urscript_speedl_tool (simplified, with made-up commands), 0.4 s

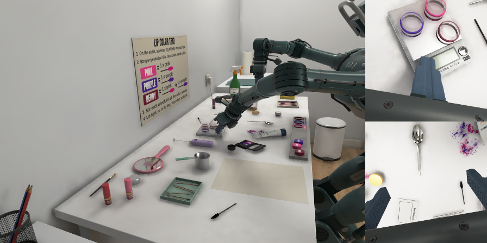R 367 268 1236, 0 100 0, -41 0 -91, 110. L 145 423 1096, -37 77 52, 81 0 59, 0. Base. Camera 458, -2 32 95, 100 5 0

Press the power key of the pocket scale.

right: speedl(in_tool([0.000, 0.000, 0.000, 0.00, 0.00, 0.00]), a=5)
right: rq_move(0)
left: speedl(in_tool([-0.011, 0.000, 0.014, 0.00, 0.00, 0.00]), a=5)
left: rq_move(254)
set_base([0.000, 0.000, 0.000])
